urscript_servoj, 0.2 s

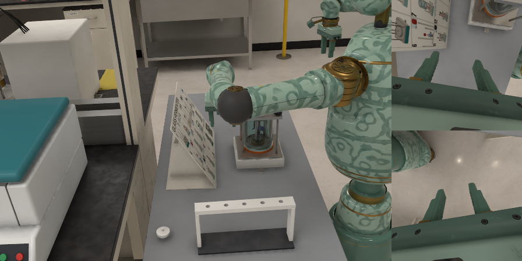R joints 106 75 -94 117 -123 117 -58, 389 -365 341, 0 0 -100, 88 -48 0, 44. L joints 105 72 -107 120 114 -80 17, 418 295 278, 16 -21 -97, -80 -61 0, 64. Torso joints 399. Base. Camera -416 1252 982, 62 -61 -50, -72 -69 -6
servoj([1.8552, 1.3058, -1.6415, 2.0352, -2.1509, 2.0426, -1.0209]) # right
rq_move(153) # right
servoj([1.8410, 1.2559, -1.8610, 2.0945, 1.9925, -1.4022, 0.3030]) # left
rq_move(107) # left
set_torso([0.399])
set_base([0.000, 0.000, 0.0000])

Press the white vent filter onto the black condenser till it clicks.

servoj([1.8550, 1.3052, -1.6421, 2.0352, -2.1520, 2.0428, -1.0207]) # right
servoj([1.7687, 1.3589, -1.8749, 2.0424, 1.9307, -1.3594, 0.2067]) # left
set_base([0.000, 0.000, -0.0002])
